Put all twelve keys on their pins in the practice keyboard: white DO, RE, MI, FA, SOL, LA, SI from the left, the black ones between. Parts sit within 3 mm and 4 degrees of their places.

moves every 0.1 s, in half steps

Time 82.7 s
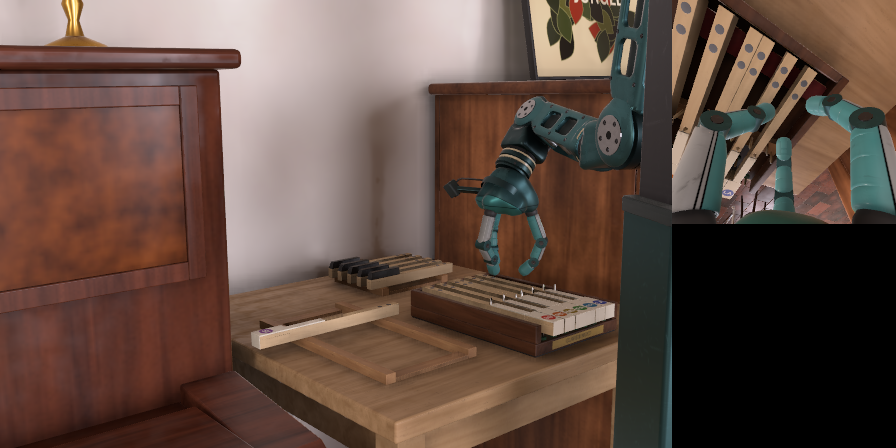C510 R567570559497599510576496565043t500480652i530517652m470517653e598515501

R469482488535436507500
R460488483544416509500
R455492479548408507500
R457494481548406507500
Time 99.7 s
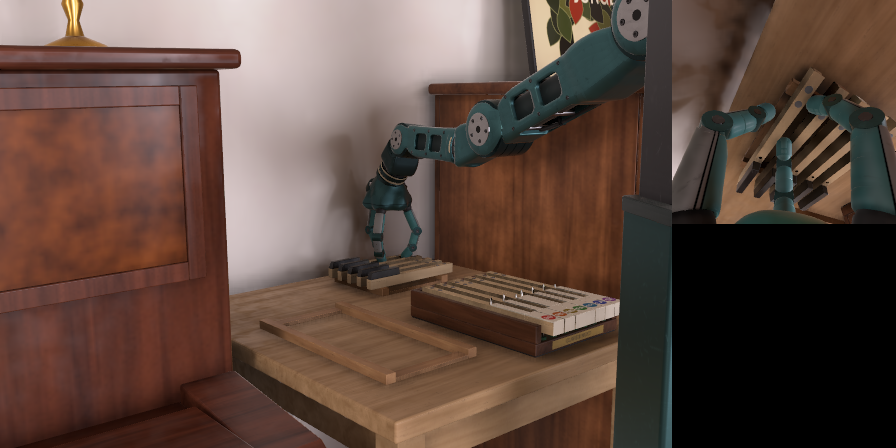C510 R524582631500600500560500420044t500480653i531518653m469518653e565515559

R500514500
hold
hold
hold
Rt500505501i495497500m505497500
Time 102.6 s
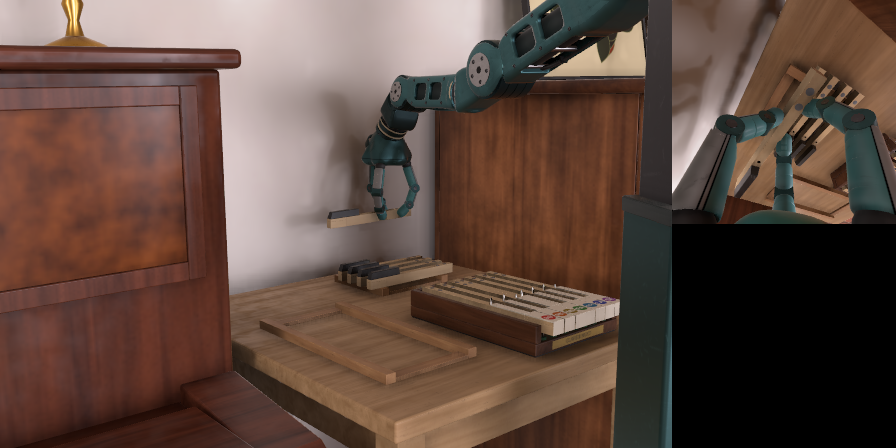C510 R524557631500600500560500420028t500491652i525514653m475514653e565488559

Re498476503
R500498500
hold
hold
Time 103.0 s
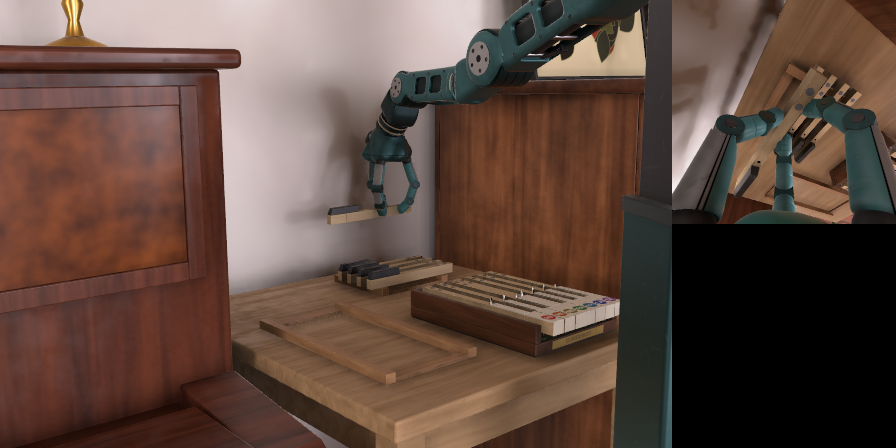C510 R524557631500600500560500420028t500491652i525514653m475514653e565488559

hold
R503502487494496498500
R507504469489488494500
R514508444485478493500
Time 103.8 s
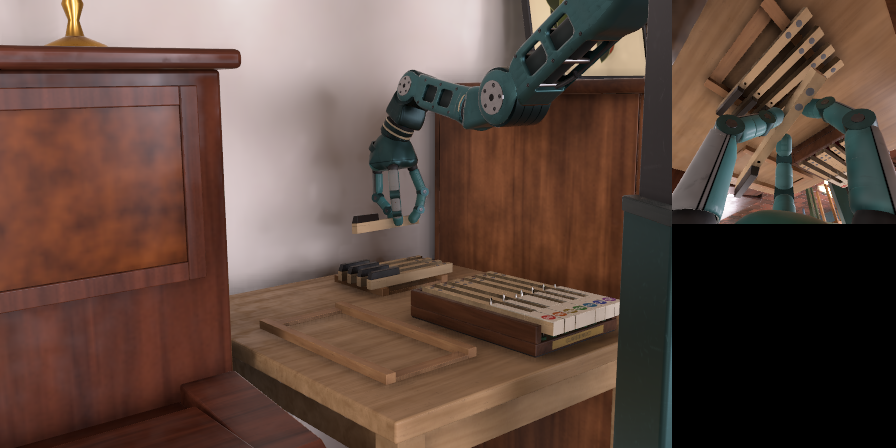C510 R529559609509598485581484444028t500491652i525514653m475514653e569505550

R527510396489448501500
R527510396493446502500
R527510396496444505500
R527510396499442507500
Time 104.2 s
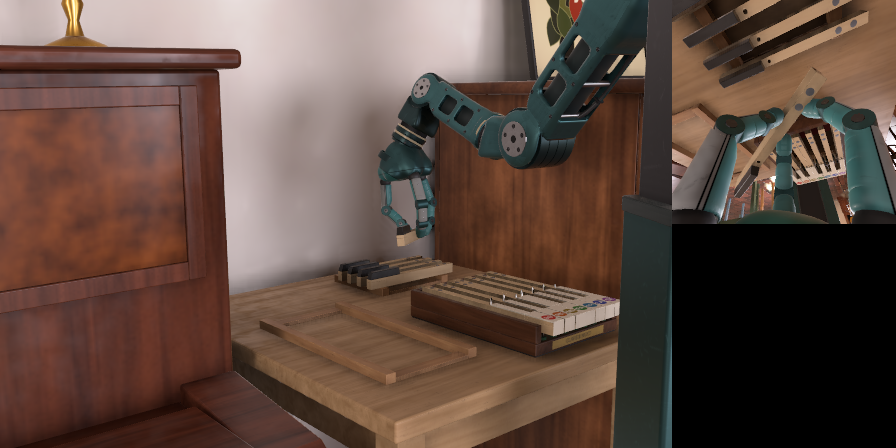C510 R534562587513598485597484480028t500491652i525514653m475514653e575519536

R527508396504442508500
R528508394507442511500
R529510393508442512500
R529510393509442515500
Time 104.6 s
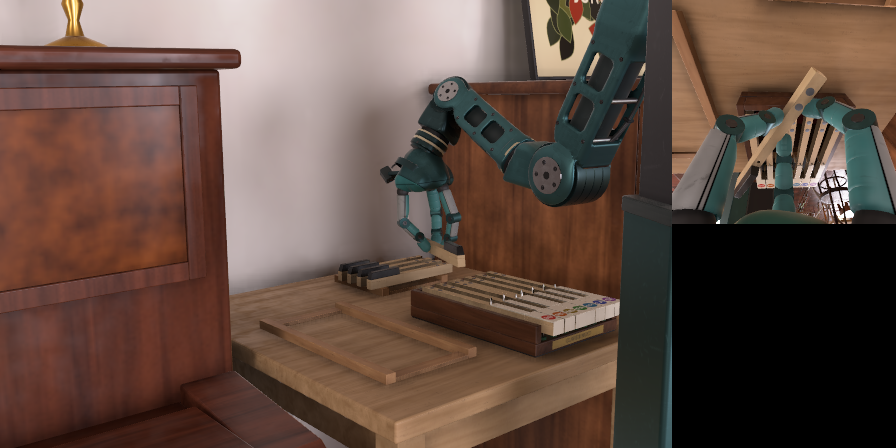C510 R539563565510599496597491522028t500491652i525514653m475514653e583531519

R530510398509442515500
R527514412507450511500
R525518428503460505500
R518520455500474503500
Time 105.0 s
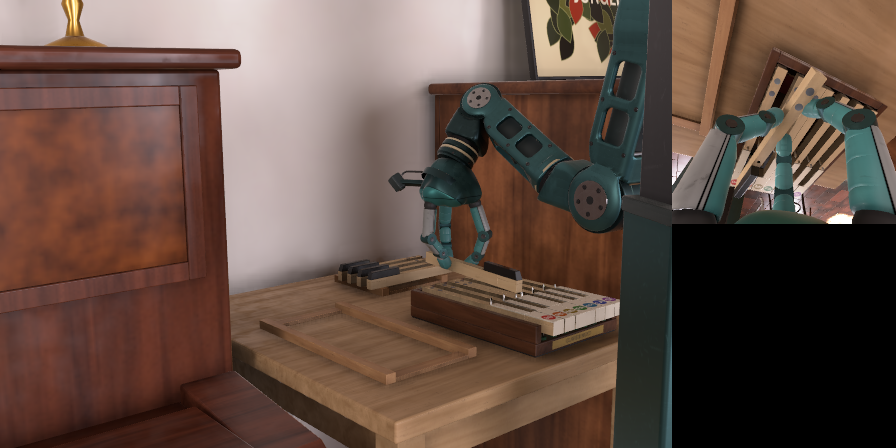C510 R544566546501600505584496555028t500491652i525514653m475514653e592536503

R509518479499486502500
R503510492498496499500
R501504498
hold
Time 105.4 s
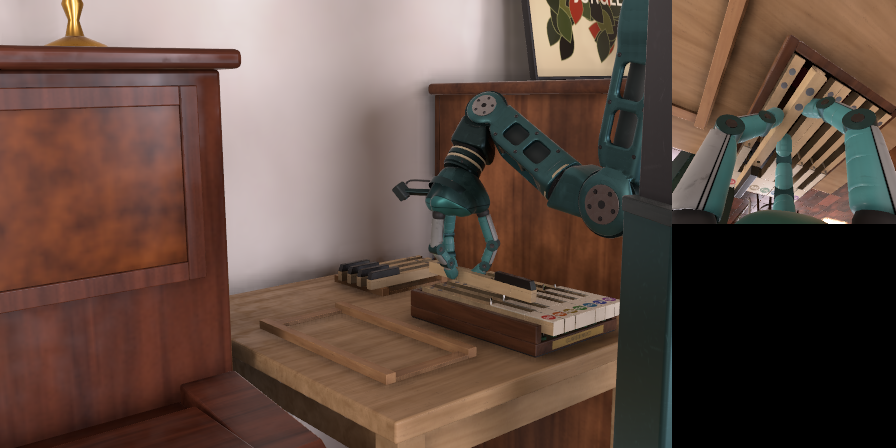C510 R546569543501600505580496560028t500491652i525514653m475514653e594537501

hold
R498506499501500498500
R498512499502500497500
R498514499502500497500
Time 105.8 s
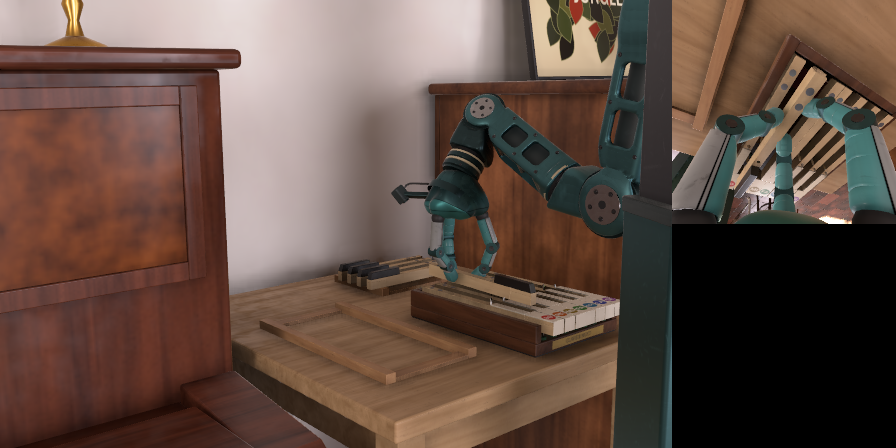C510 R545570543502600505580495560028t500491652i525514653m475514653e594537500

R500512500
R500512500502500501500
R500512500
R501510498503500502500
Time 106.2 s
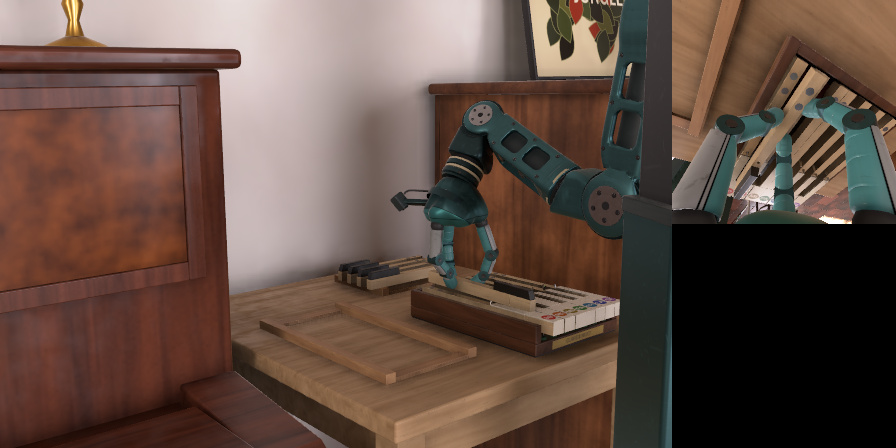C510 R545573543502600507580494560028t500491652i525514653m475514653e594537499

R501506498505500504500
hold
R500500500502500501500
hold
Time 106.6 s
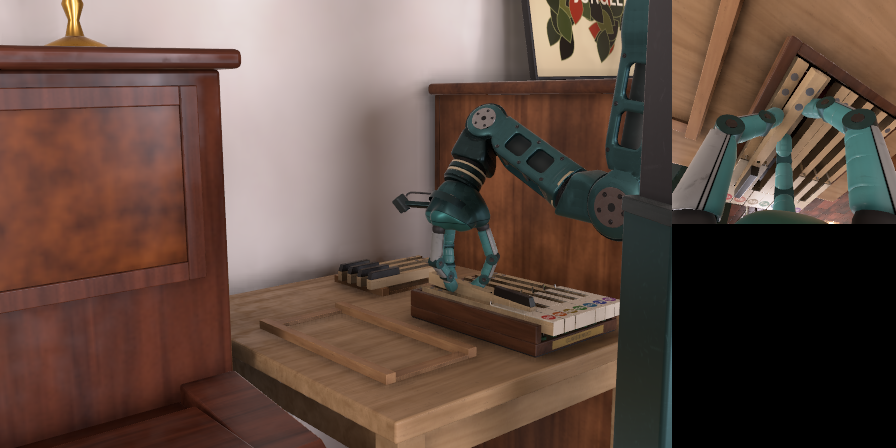C510 R545574543501600509580494560028t500491652i525514653m475514653e596537497

hold
Rt500496499i505503500m495503500
Ri504502499m496502499
Rt500496499
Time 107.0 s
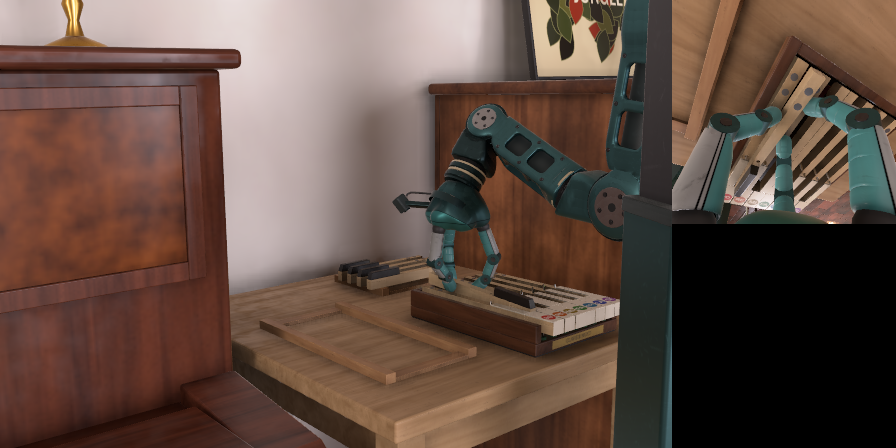C510 R545574543501600509580494560034t500488651i528516652m472516652e596537497

Rt500496499i505503500m496503500
Rt500493501i503502501
Ri501501501m498501501
hold
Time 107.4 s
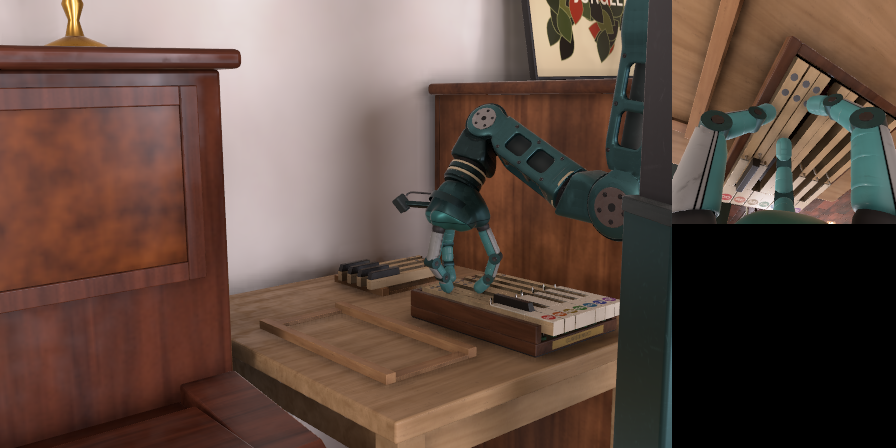C510 R545574543501600509580494560044t500481652i530518653m469518653e596537497

Rm501500500
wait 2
R500490503
R499480507500504500500
R493474531498518496500
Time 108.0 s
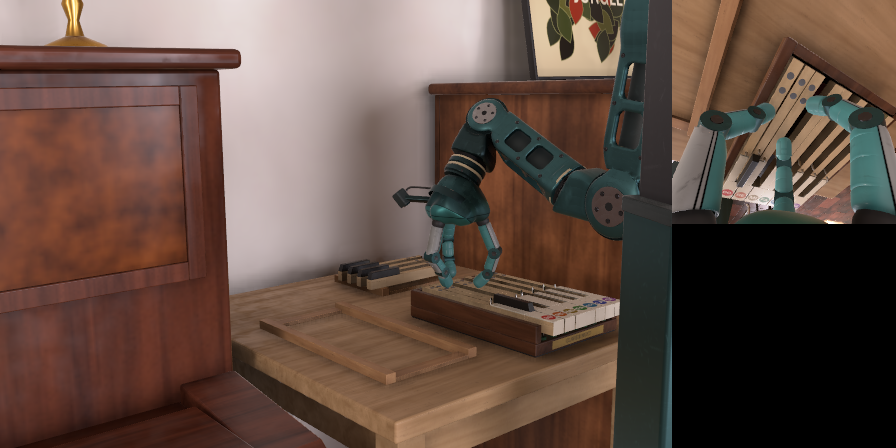C510 R545571544501600509582494557043t500480652i530517653m470518653e595537498

R488474557496534492500
R483482586495550491500
R478490605493562489500
R477494615492568491500
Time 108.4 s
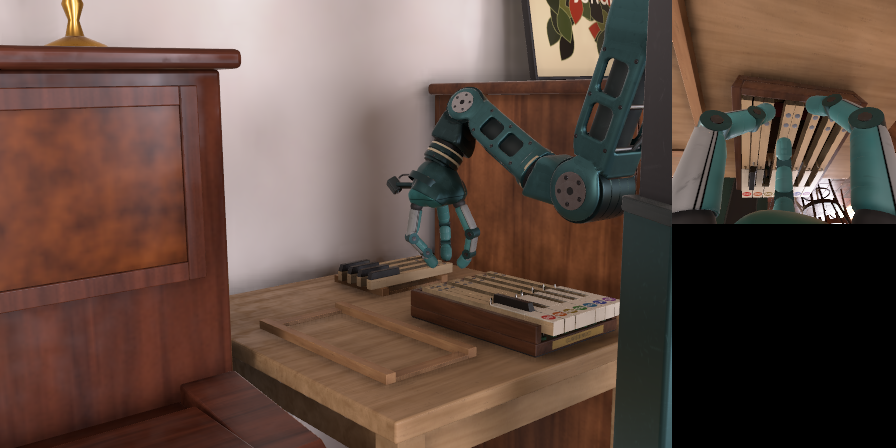C510 R542568563511599501597489522043t500480652i530517653m470518653e587534512

R479494616493568492500
R480494615497566495500
R479494616500566497500
R479494616501564498500
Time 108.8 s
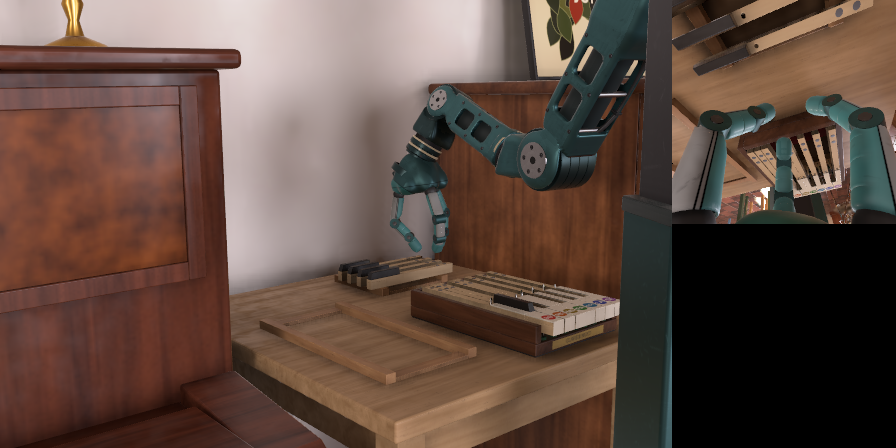C510 R539566587512599491596486474043t500480652i530517653m470518653e579525530

R479494616503562500500
R480494615508558503500
R480494615511556506500
R483494612515552507500
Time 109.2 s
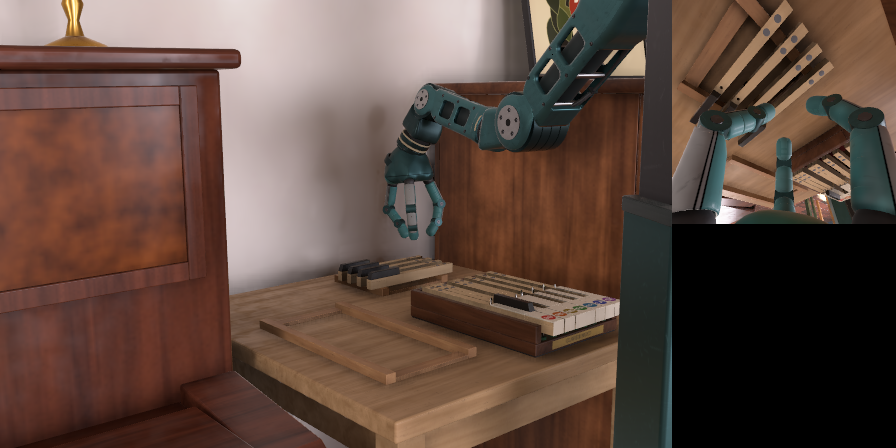C510 R535565612506599490576489436043t500480652i530517653m470518653e574512545

R485492603518548509500
R487494577517534508500
R490496551513522506500
R494500526509510505500
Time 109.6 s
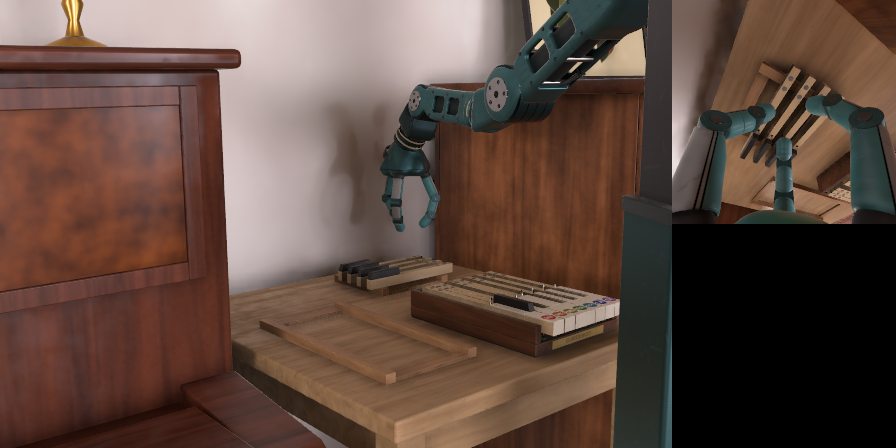C510 R533564627500600499560499420043t500480652i530517653m470518653e571501553

hold
hold
hold
R500504500e500508500
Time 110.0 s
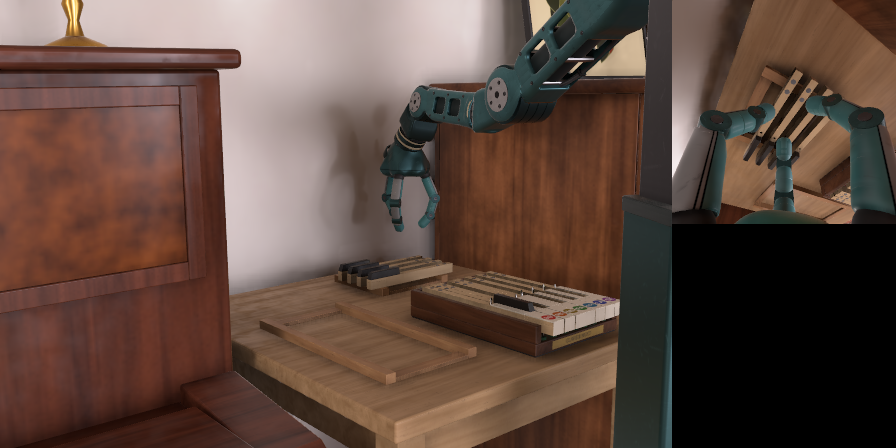C510 R533564627500600500560500420043t500480652i530517653m470518653e571502553

R500518500e500520500
R500534500e500534500
R500544500e500540500
R500544500e499540502
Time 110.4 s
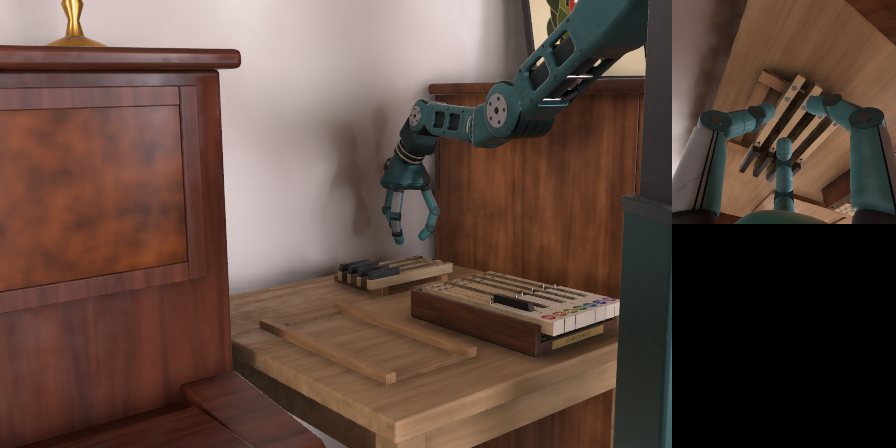C510 R533572627500600500560500420043t500480652i530517653m470518653e571508553

R500534500e500540500
R500520500e500526500
Re500510500
hold
hold
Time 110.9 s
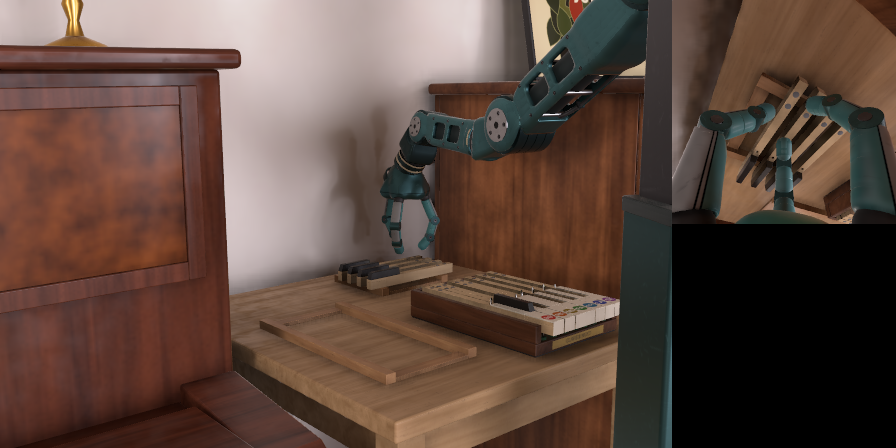C510 R533575627500600500560500420043t500480652i530517653m470518653e571513553

hold
R499516502
R498530503498502499500
R499530502
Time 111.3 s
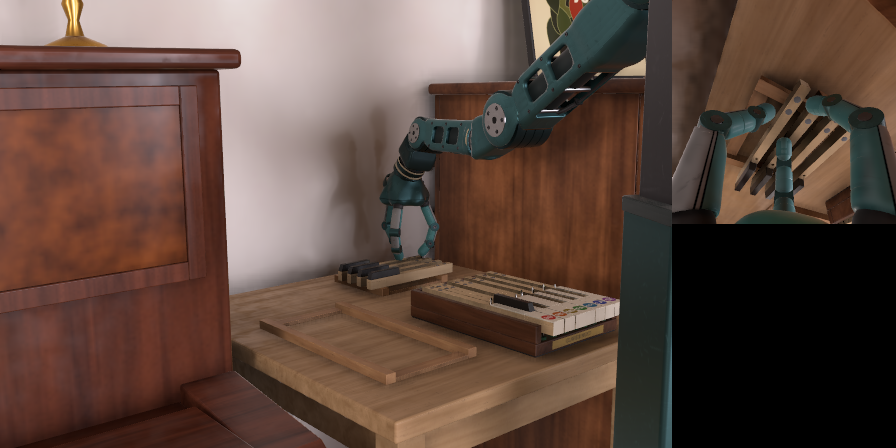C510 R533579628500600499560499420043t500480652i530517653m470518653e571511554

R499522502
R499518502
R498512503
hold
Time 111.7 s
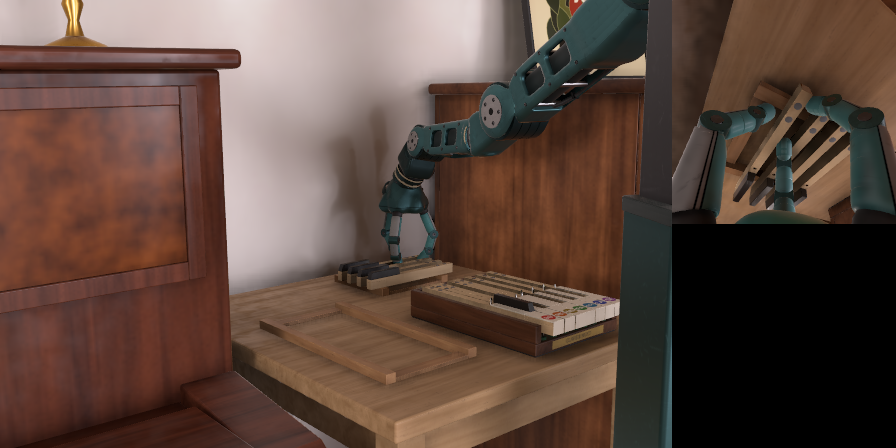C510 R532583628500600499559499420043t500480652i530517653m470518653e570508556

R499504502
hold
hold
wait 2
Rt500505501i495497500m505497500
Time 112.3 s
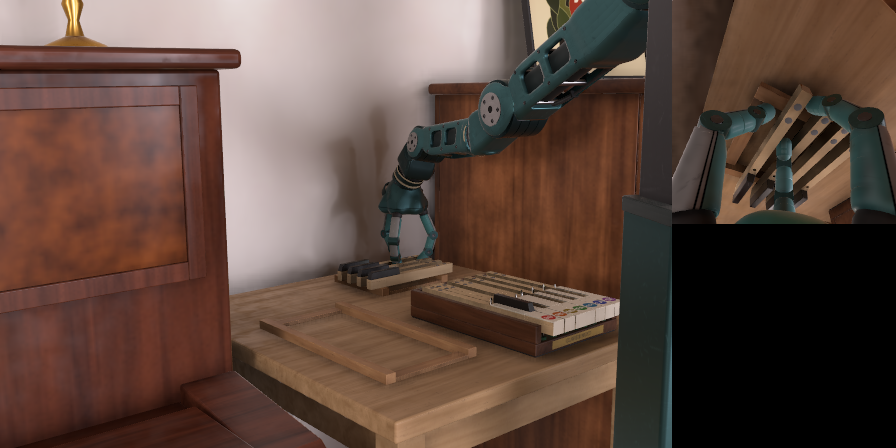C510 R532583628500600500560499420043t500480652i530517653m470518652e570507557

hold
Rt500505501i495497500m505497500
Rt500507499i497498500m504498500
Rt500508498
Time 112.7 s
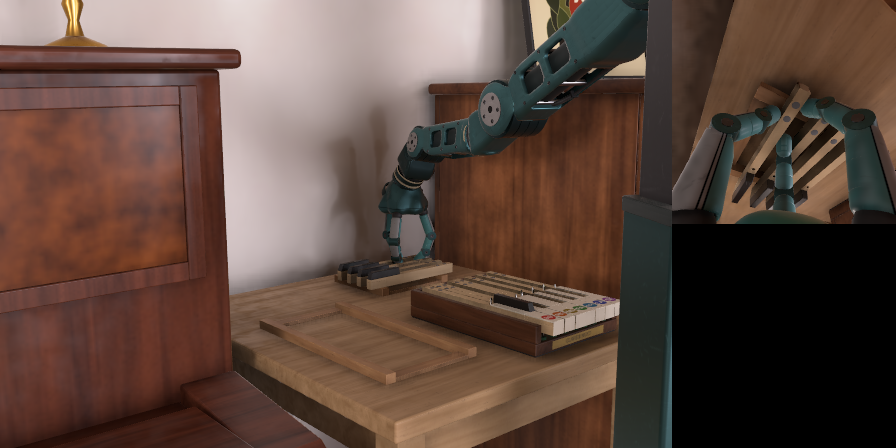C510 R532583628500600500559499420030t500488653i525514653m475514653e570507557

Rt500509497
Rt500509496i499499499m503498499
Rt500510497i498499499m504498499
Rt500510496i497498498m506497498
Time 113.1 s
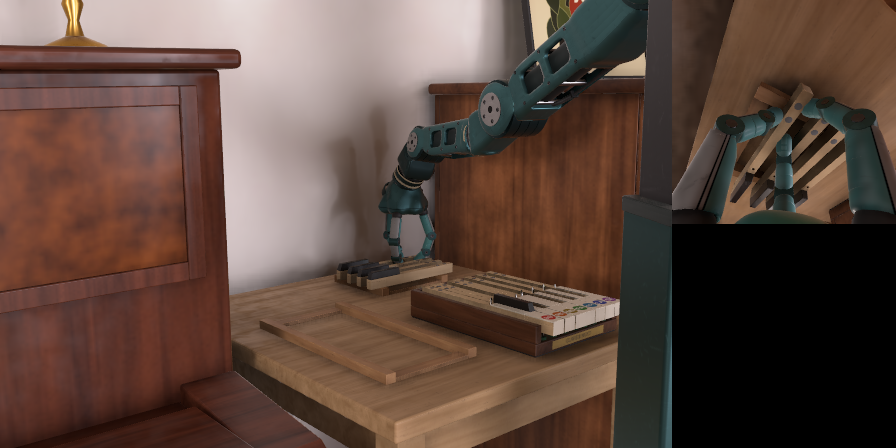C510 R532583628500600500559499420028t500490653i525514653m475514653e570507557

Rt500510496i495497498m507496498
Rt500513494
Rt500514492i494496498m507496497
R500498500
